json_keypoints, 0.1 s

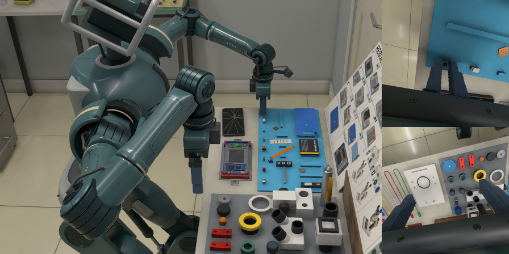R 270 -306 327, 0 0 -100, -1 100 0, 110. L 402 389 25, 1 0 -100, 0 -100 0, 13. Base. Camera 397 -1193 1061, -13 81 -57, 99 11 -6
{"right": {"points": [270.6, -306.2, 446.8, 270.8, -370.8, 326.6, 269.6, -240.8, 327.0]}, "left": {"points": [400.5, 389.5, 144.8, 401.7, 373.1, 24.9, 401.5, 405.6, 24.8]}, "base": [0.0, 0.0, 0.000]}

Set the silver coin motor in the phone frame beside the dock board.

{"right": {"points": [270.8, -306.1, 446.8, 271.0, -370.8, 326.6, 269.8, -240.8, 327.0]}, "left": {"points": [400.4, 389.5, 145.1, 401.6, 374.5, 25.2, 401.5, 404.0, 25.1]}, "base": [-0.2, 0.2, 0.000]}
